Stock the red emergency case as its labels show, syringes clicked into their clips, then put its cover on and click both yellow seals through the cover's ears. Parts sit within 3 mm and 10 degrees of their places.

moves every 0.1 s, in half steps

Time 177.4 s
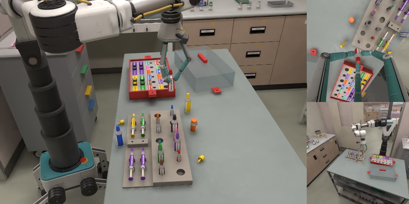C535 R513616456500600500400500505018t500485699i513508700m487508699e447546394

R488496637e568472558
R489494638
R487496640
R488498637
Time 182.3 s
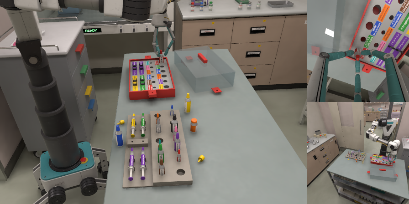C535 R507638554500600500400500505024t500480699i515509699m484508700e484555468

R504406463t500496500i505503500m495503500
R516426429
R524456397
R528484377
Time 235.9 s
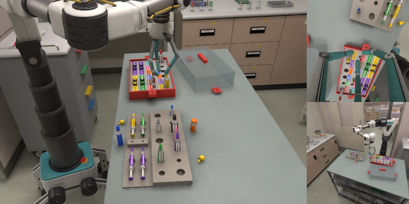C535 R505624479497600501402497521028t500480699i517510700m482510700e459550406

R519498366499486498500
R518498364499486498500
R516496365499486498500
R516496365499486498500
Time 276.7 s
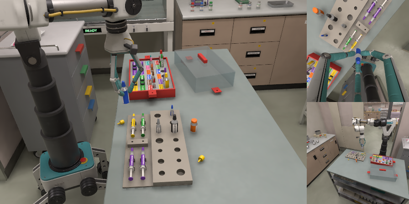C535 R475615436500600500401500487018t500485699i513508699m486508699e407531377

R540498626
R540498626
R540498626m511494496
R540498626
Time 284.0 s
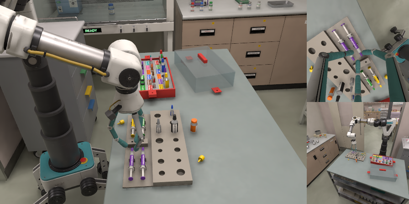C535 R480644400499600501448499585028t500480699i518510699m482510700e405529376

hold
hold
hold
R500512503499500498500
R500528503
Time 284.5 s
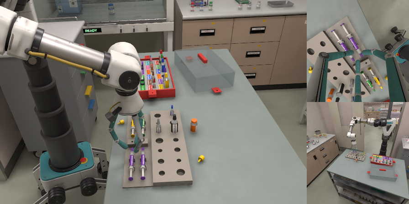C535 R480645400500600500448499585028t500480699i518510699m482510700e405529376

R498540501
R498538501
R498526501
hold
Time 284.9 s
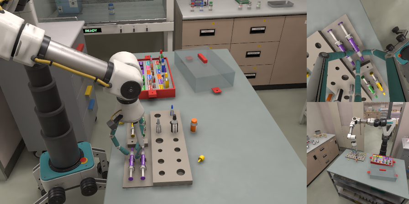C535 R480652400500600500448500585028t500480699i518510699m482510700e408531377

hold
hold
hold
Rt500505500i496498500m504497500
hold
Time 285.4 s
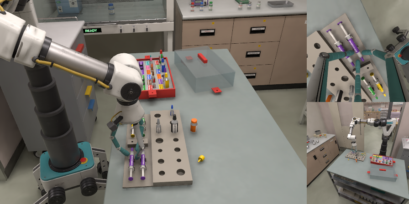C535 R480652400500600500448500585024t500482699i516509699m484509700e408531377

Rt500505500i496498500m504497500
Rt500505500i496498500m505498500
Rt500505500i496497500m505498500
Rt500505500i501500500m505498500
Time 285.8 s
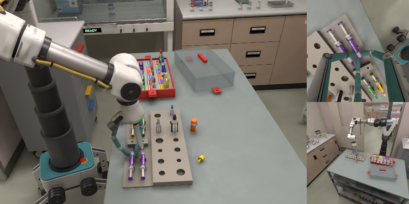C535 R480652400500600500448500585014t500487700i513508700m490506700e408531377

Rt500499500i501500500m504497500
Rm504497500
Rm505497500
Rt500503499i496498499m503499499
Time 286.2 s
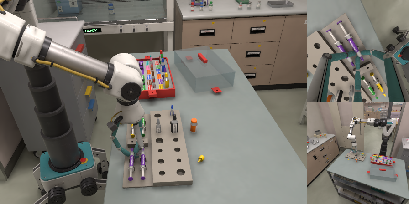C535 R480652400500600500448500585013t500486700i515508700m493503700e408531377

Rt500508498i491495497m507496497
Rt500512496i485492494m513493493
hold
Ri485493494
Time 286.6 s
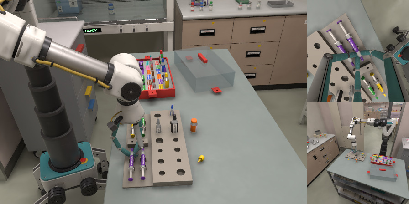C535 R480652400500600500448500585007t500492698i514507699m495502698e408531377

R498486501i484493494m512495495e493506498
R498464501
R498434501i483492494m513496495
R497404502
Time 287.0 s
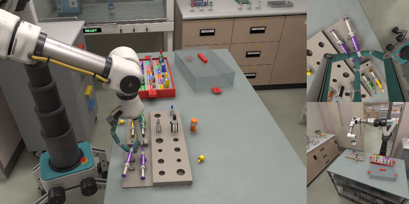C535 R480646400500600500448500585006t500492698i513508699m495501698e406530376

R498384507t500508498i484490494m514497495
R498374514t500508497m515497494
R500390538i484490493
R500422574e506504501
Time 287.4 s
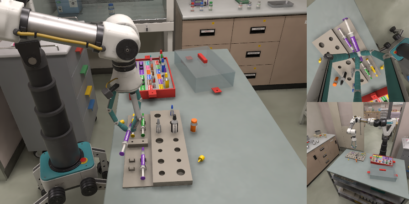C535 R480628402500600500448500586006t500493698i513508699m495501698e400525376

R501458608500498500500e530518502
R500482627i484490494m515498495e549530505
R500492632
R499496635
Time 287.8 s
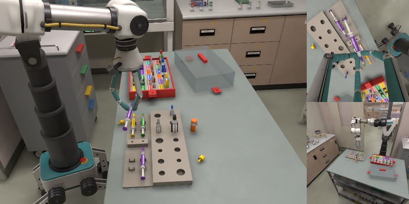C535 R481623424501600500448501585006t500493698i514508699m495502698e406529377

R499498635
R499498635501498502500m516499495
R499498635
R499498635
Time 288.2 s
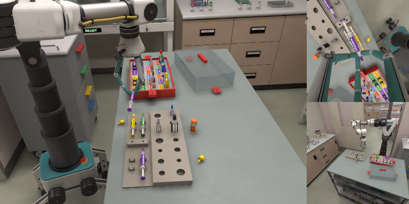C535 R481623447500600500447500585006t500493697i514508700m496502698e421537380

R499498635
R500498632t500506498
R498498634i482491492m515499494
R498496634e600550572
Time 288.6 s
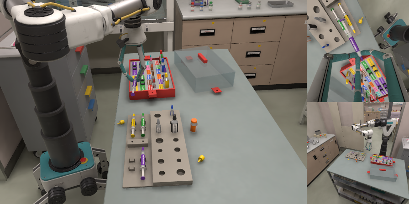C535 R482623470500600500447500585006t500493697i514508700m496502698e440548389

R498496634500498500500e599546585
R498496634e595538588
R498498634e589540598
R498498634
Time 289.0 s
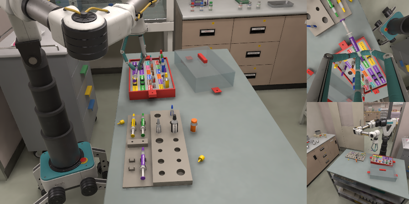C535 R482623493499600500446500584006t500493697i514508699m496502698e458556406

R498498634
R498498634t500505499m515500495
R498498634502498499500
R498498634
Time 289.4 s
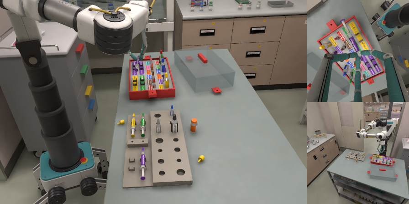C535 R483623513499600500446500584006t500493698i514508699m496503698e471562426

R497498632i481492493
R498498634
R498500631
R497508629
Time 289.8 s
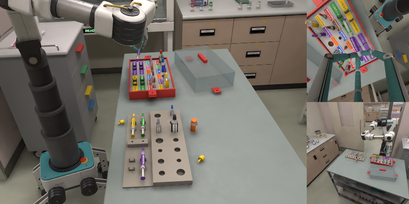C535 R483623538499600500445500584006t500493698i514509699m495503698e479565449

R498530608
R498562575
R498580540
R497580515
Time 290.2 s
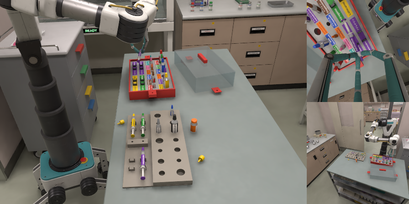C535 R483634551499600500445500584006t500493698i514509699m495503698e480570463

R497558502
R496532501
R497510500500498500500
hold
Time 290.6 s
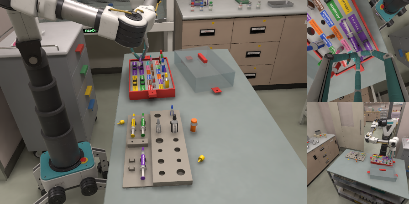C535 R483640551499600500445500583006t500493698i514509699m495503698e479573462

hold
Ri481491492
R497498502
R497500502499496498500
R497502505497492500500
R497502505497490500500
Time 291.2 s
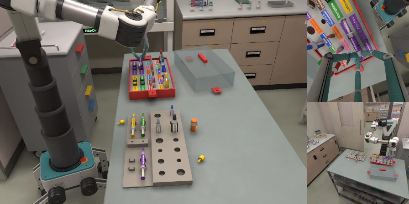C535 R483640551500600499443500582006t500493698i514509699m495503698e479573463

R497502505496490501500
R497502505496490498500
R497506505496490498500
R497510505497492500500
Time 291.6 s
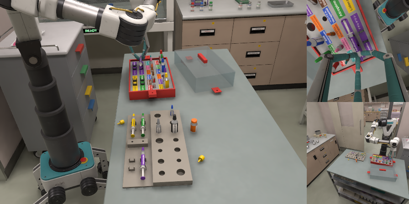C535 R483641552500600497438502579006t500493698i514509699m495503698e479573465

R497518502497494500500
R498524501
R497522500
R497514500
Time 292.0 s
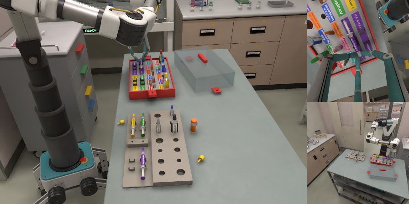C535 R483644552500600496436503577006t500493698i514509699m495503698e479574466

hold
Rt501504498
R497498502i480491492
hold
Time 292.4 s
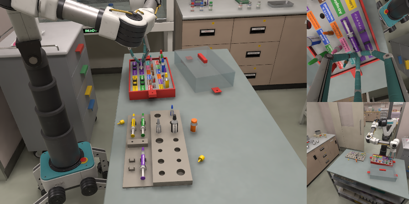C535 R483645552500600496436503577006t500493698i514509699m495503698e479574466

Rt500502500i490496497m507500498
R498496501t500500501i500500501m501500500
R498494501t500499500i501500500m499501500
Rt500498500i501501500m499501500
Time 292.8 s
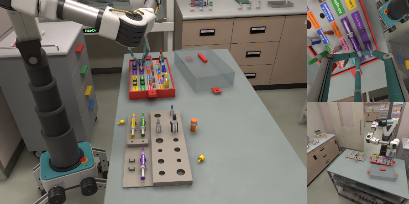C535 R483645552500600496436503577008t500493699i515509700m495503699e479574466

R497486500t500498500i501501499m498501500
R496470498t500497500i502501499m498502500
R496458485503504500500t500493500i504502499m492505500e506480478
R496462465504510499500t500492501m492505501e503480452
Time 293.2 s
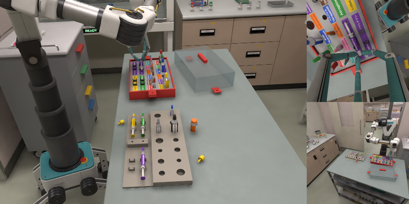C535 R483642552500600496436503577014t500489698i517511699m492505699e479573465

R495474448506516501500i501500500
R493484442506516501500t500497501i498499501m497502501
R493492455504514499500i497498500
R496494475t500499500i497498500
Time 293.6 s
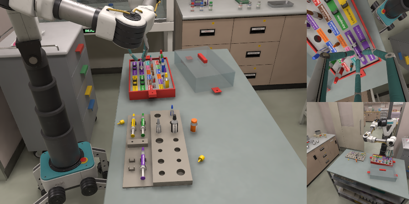C535 R482638542500600500444500583025t500482699i518511700m484509700e478571454

hold
hold
hold
R497500502t500504500i496498500m505497499
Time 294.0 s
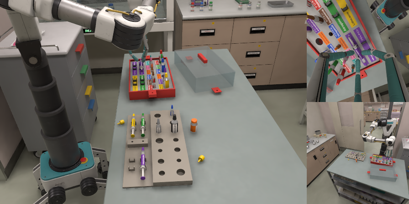C535 R482638541500600500445500583024t500481699i516510699m484509700e478571453

R497502502
R497504502t500504500i496498500m505497500
R497506502t500504500i496498500m504498500
Rt500504500i497498500m504498500
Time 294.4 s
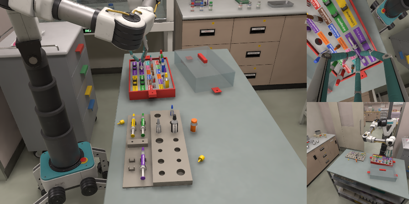C535 R482639542500600500445500583013t500487699i511507699m490506699e478571453

R498504501t500504500i497498500m504497500
R498504501t500504500i497498500m504497500
R498506501500500503500t500504500i497498500m504498500
R497506502t500504500i496498500m504498500
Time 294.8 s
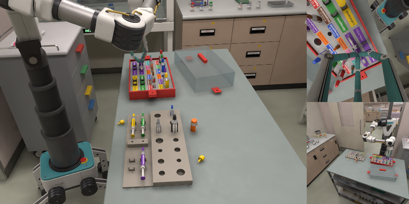C535 R482640542500600500445500583002t500492699i507505699m495503699e478572453

R497508502t500505500i496498500
R497514502t500505500i496498500
R498522501t500502499i498499499m503498499
R498526501t500505498i494496497m508495497
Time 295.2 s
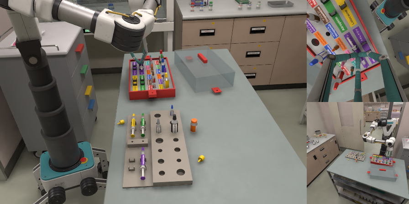C535 R482642542499600500445499583000t500495700i506504700m495503700e478573453

R497532500t500512495i485491493m516490493
R497532500t500528487i466480480m534479480
Rt500541477i450471464m550470464
Rt500538480i453473469m546472469
